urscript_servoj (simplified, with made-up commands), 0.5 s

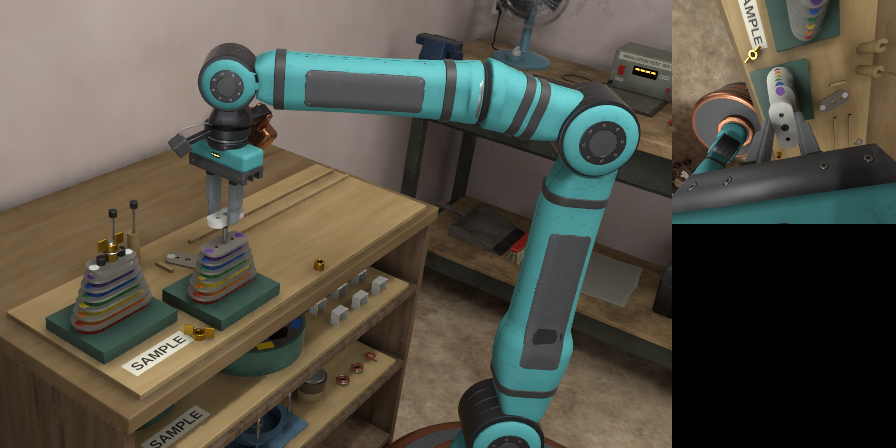R joints -41 -7 98 0 88 125, 458 351 178, 0 0 -100, 99 10 0, 29. Camera -362 1136 772, 53 -71 -47, -76 -64 10
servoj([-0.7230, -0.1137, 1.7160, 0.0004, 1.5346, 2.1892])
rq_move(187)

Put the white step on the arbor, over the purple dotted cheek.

servoj([-0.7215, -0.1132, 1.7472, 0.0004, 1.5030, 2.1879])
rq_move(208)
